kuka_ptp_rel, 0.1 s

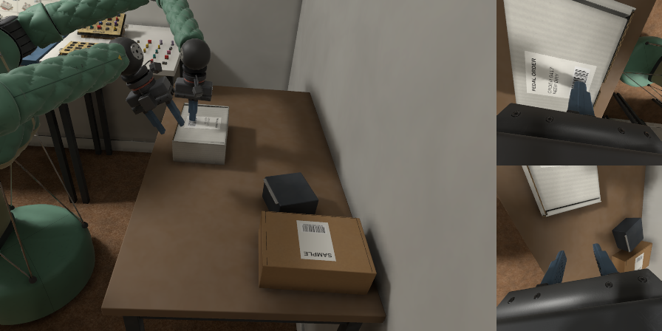R joints 125 54 -111 127 81 -76 -15, 693 -221 175, 49 -2 -87, 87 -3 49, 50. L joints 112 24 -107 100 111 -80 -20, 734 -30 95, -5 0 -100, -100 3 5, 0. Torso joints 458. Base. Camera 830 -1079 704, 8 79 -60, 100 -3 9

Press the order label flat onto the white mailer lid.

R: PTP_REL {A1 -0.06, A2 0.02, A3 -0.02, A4 -0.07, A5 -0.03, A6 0.06, A7 -0.07}
L: PTP_REL {A1 -0.17, A2 -0.06, A3 -0.14, A4 0.08, A5 -0.17, A6 0.20, A7 0.11}
